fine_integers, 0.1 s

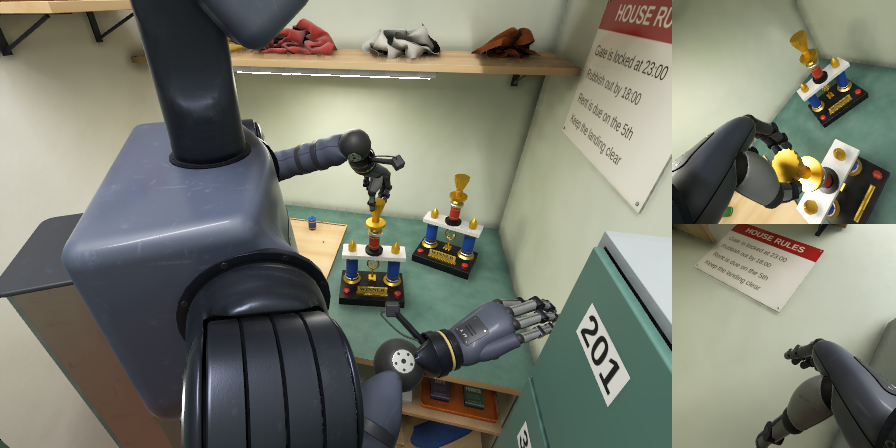R 470 -84 1137, 84 -2 -54, 54 -2 84, 96, tips 15 -12 123, 21 106 124, 4 106 125, -13 107 122, -28 104 102. L 424 403 1124, 0 0 -100, -77 -64 0, 40, tips 16 -19 125, 24 -73 125, 6 -74 125, -10 -41 66, -22 -39 60. Base. Camera 78 -360 1602, 24 80 -55, 96 -29 -1
46957,-8387,113695,16325,15864,8722,9600,1496,-1210,12304,2111,10571,12422,395,10637,12530,-1255,10674,12161,-2815,10440,10221,42369,40309,112359,-28409,13401,83,4012,1552,-1857,12487,2416,-7331,12539,622,-7408,12531,-1002,-4058,6576,-2153,-3905,5958,0,0,0

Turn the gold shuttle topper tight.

46874,-8333,113752,16316,15858,8723,9600,1492,-1200,12307,2113,10562,12425,393,10631,12533,-1256,10666,12164,-2815,10434,10224,42272,40370,112372,-25004,19103,5,2384,1564,-2999,12236,2306,-7055,12438,623,-7122,12378,-1002,-4058,6376,-2103,-3905,5758,-1,8,3
